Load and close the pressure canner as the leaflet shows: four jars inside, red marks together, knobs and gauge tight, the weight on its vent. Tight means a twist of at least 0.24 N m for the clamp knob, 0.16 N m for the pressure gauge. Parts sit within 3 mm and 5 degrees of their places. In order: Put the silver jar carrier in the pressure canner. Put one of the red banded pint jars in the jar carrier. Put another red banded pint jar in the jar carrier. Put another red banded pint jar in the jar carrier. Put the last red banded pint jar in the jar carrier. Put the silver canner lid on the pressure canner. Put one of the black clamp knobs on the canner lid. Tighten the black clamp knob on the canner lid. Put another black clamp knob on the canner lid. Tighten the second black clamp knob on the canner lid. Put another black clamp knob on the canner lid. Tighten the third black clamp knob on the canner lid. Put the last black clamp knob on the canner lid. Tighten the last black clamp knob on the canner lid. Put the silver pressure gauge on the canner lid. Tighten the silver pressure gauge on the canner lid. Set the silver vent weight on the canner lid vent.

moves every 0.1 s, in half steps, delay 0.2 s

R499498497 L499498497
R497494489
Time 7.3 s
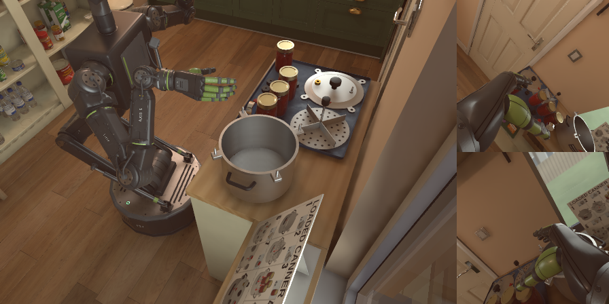C550 R490650446584525547552480417096t515488623i521606624m504606625r487607622l472604602e420704399 L490641568527527408408481467096t515512623i521394624m504394625r487393622l472396602e439693630

R492486473
R486476454
R482466436
R480460423
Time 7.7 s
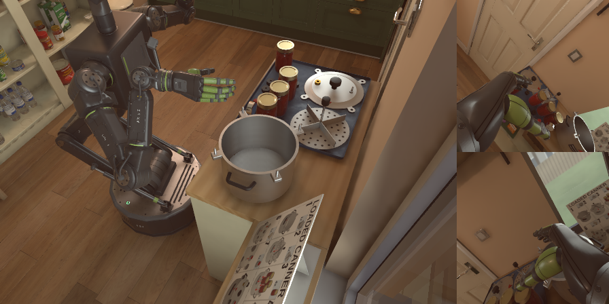C550 R489648442584525548552480417096t515488623i521606624m504606625r487607622l472604602e419703398 L490641568527527408408480467096t515512623i521394624m504394625r487393622l472396602e439693630

R479456418 L498498499
R477454417
R477456417e456474472
R479456418
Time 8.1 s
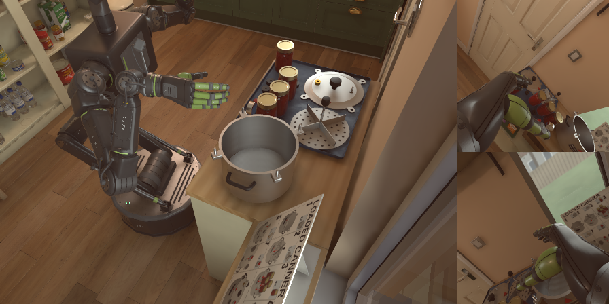C550 R485639425584525548553480417096t515488623i521606624m504606625r487607622l472604602e410699391 L490641568527527408408481467096t515512623i521394624m504394625r487393622l472396602e439693630

R480454416
R480458423
R483464434
R487474452
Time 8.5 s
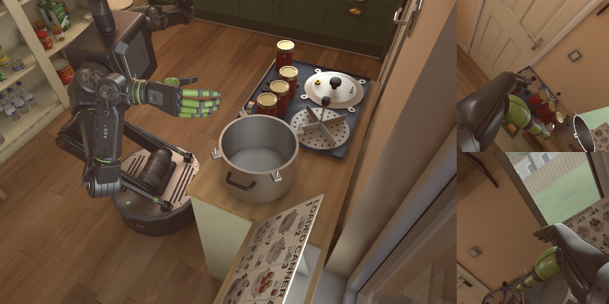C550 R480630408584525548553480417096t515488623i521606624m504606625r487607622l472604602e402694385 L489641568527527408408481467096t515512623i521394624m504394625r487393622l472396602e439693630

R492484468
R497492485
hold
R500498500
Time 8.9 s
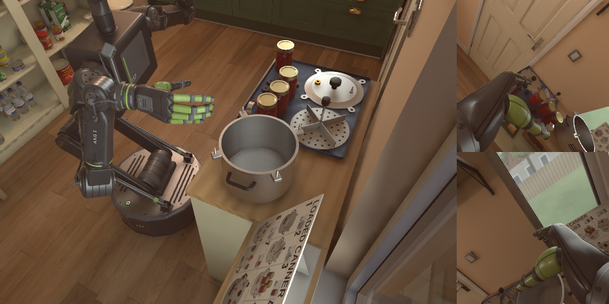C550 R478625398584525548553480417096t515488623i521606624m504606625r487607622l472604602e399690383 L489641567527527408408481467096t515512623i521394624m504394625r487393622l472396602e439693630

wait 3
Li501500500r500511501l500502501
Li502500500m501500500r500542494l502524507
Li502500500m502500500r502563467l506554496
Lr503550448l507561468
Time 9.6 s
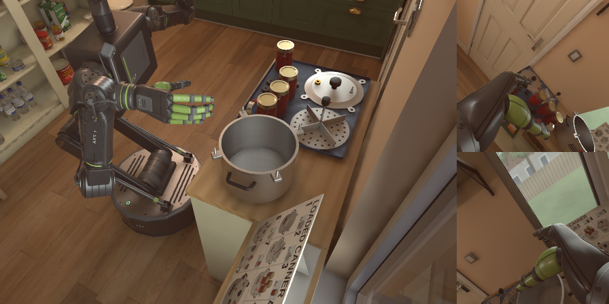C550 R478625398584525547552480417096t515488623i521606624m504606625r487607622l472604602e399690383 L490641567527527408408481467096t515512623i522395624m504394625r487401622l472398603e439693630

Lr502523457l505538455
Ll501511465
Ll500500486
Lr500500498l501500497
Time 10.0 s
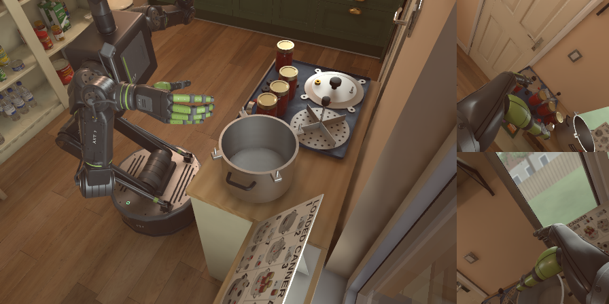C550 R478625398584525547552480417096t515488623i521606624m504606625r487607622l472604602e399690383 L489641567527527408408481467096t515512623i523394624m506394625r490460572l479463570e439693630

Lr500500498l501500498 B503497498
Lr500500498 B511489491
Lr500500498 B521479482
Ll500500499 B529469475
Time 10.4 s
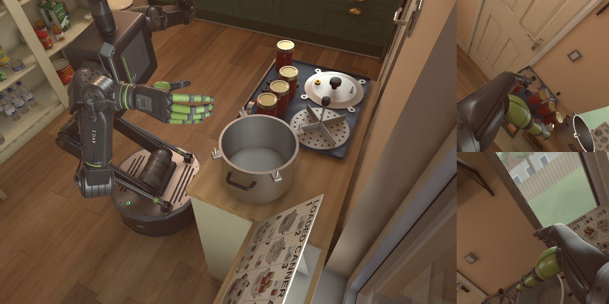C550 R477625397585525547552480417096t515488623i521606624m504606625r487607622l472604602e399690382 L490641567527527407407481467096t515512623i523394624m506394625r490461569l479462562e440693629

B536462470
Lr500499499l500499499 B540458466
B540457465
Lr500499499 B538459468
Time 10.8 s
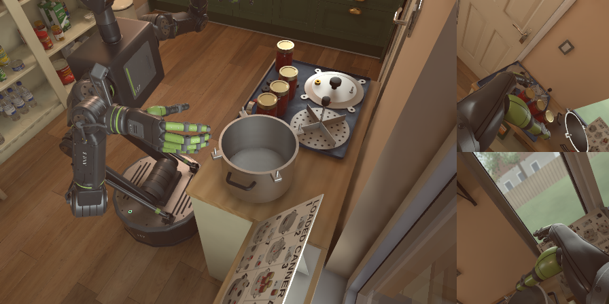C550 R477625372588525540545480413096t515488623i521606624m504606625r487607622l472604602e398690367 L503641540519527406405481475096t515512623i523394624m506394625r490461567l479462561e455693610

B533466473
B525474478
B515484486
B506493494
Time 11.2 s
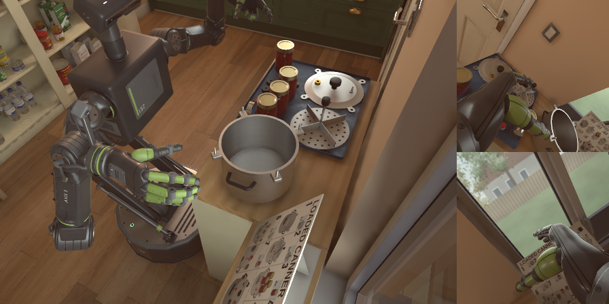C550 R475626343591525532537481409096t515488623i521606624m504606625r487607622l472604602e395690345 L516641508511528404403480484096t515512623i523394624m506394625r490460566l479461560e475693582

hold
hold
hold
hold
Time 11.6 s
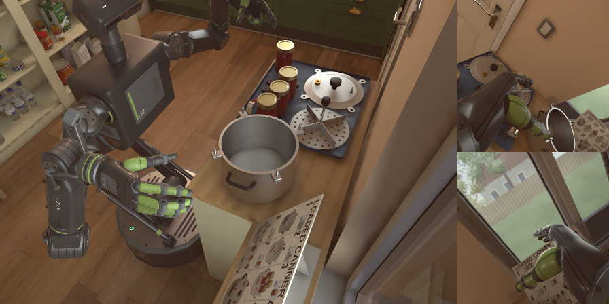C550 R473625340592525530535480409096t515488623i521606624m504606625r487607622l472604602e393690339 L517641504509527404403481485096t515512623i523394624m506394625r490460566l479461560e480694574

hold
hold
hold
hold
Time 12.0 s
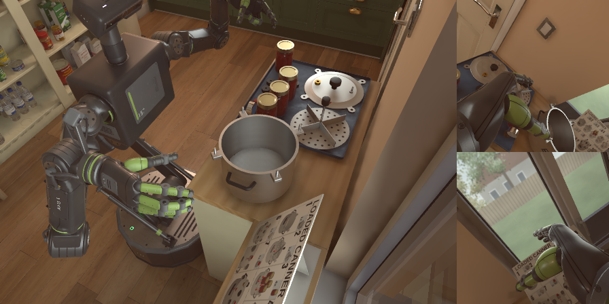C550 R473625339592525530535480409096t515488623i521606624m504606625r487607622l472604602e393690340 L517641503509527404403481485096t515512623i523394624m506394625r490460566l479461560e480693574

hold
L502498496
L505498496
L508500493499502502500e507500495
L512500491499504502500e512502491
L517500486499504502500e515500490
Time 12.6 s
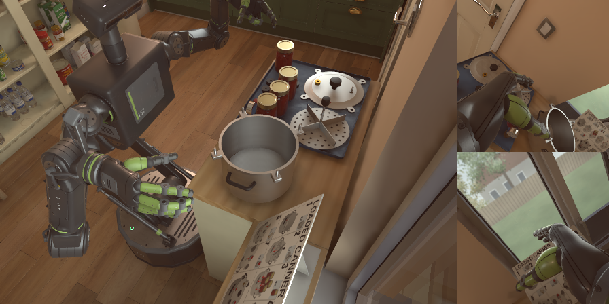C550 R473625339592525530535480409096t515488623i521606624m504606625r487607622l472604602e393690340 L518641503509527404403480486096t515512623i523394624m506394625r490460566l479461560e480693574

L520500484498504504500e514498492
L524500481498504504500e514498492
L525500479498504504500e518496487
L528502474500504504500e522496485
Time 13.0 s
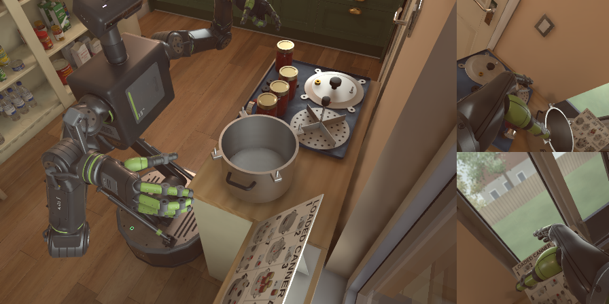C550 R473625339592525530535480409096t515488623i521606624m504606625r487607622l472604602e393690340 L521641500505526404403478489096t515512623i523394624m506394625r490460566l479461560e483693572

L528504470501504503500e522494485
L530504466501506503500e523492483
L533506464501506503500e523492483
L535508460503504504500e526488482
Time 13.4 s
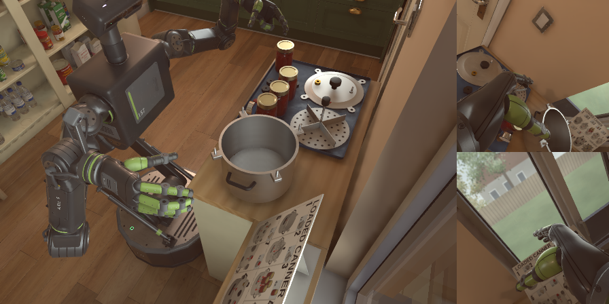C550 R473625339592525530535480409096t515488623i521606624m504606625r487607622l472604602e393690340 L527642494501526404403476493096t515512623i523394624m506394625r490460566l479461560e487691569

L535510457505504503500e526486482
L535510456505504503500e528484479
L536512454506504501500
L537516452509502500500e527478480
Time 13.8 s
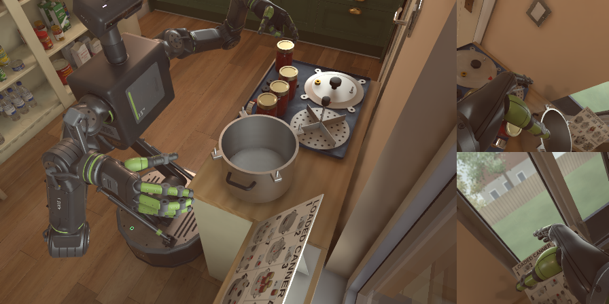C550 R473625339592525530535480409096t515488623i521606624m504606625r487607622l472604602e393690340 L534644485495529404404474497096t515512623i523394624m506394625r490460566l479461560e492689566

L536516454511502501500e525472484
L535518456512500499500e523472483
L535520456513500498500e521472482
L535524457515500497500e521468482
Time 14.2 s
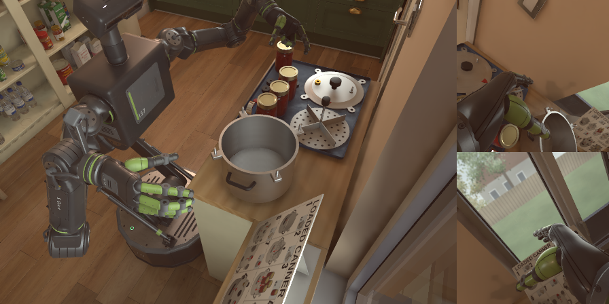C550 R473625339592525530535480409096t515488623i521606624m504606625r487607622l472604602e393690340 L542648474492535407404473498096t515512623i523394624m506394625r490460566l479461560e498684561

L536524463515498497500e518470484
L535524469516496495500e516466488
L535524473517496493500e515468485
L536526479517496493500e513470484
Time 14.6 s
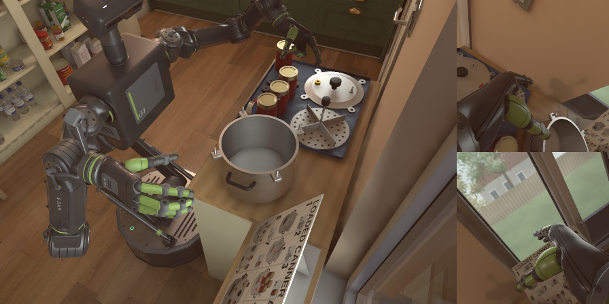C550 R473625339592525530535480409096t515488623i521606624m504606625r487607622l472604602e393690340 L550653464492546411403475495096t515512623i523394624m506394625r490460566l479461560e503678557

L536524483517494493500e510464490
L537524490518494492500e507462495
L535522498518494492500e507470490
L533518502517492493500e507472492
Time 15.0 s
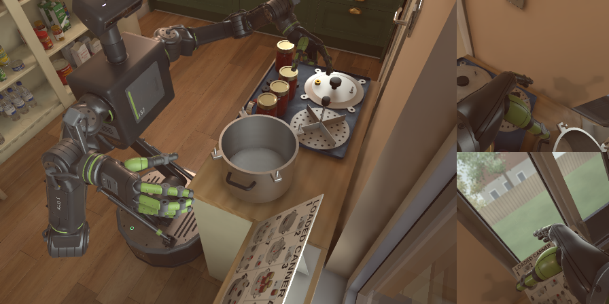C550 R473625339592525530535480409096t515488623i521606624m504606625r487607622l472604602e393690340 L558659459497557418402481490096t515512623i523394624m506394625r490460566l479461560e506670554

Re500500500 L531518506517492493500e503468495
Re501502498 L531514510515494492500e502472496
L527510513514494492500e503478495
L525508513513494493500e499476497
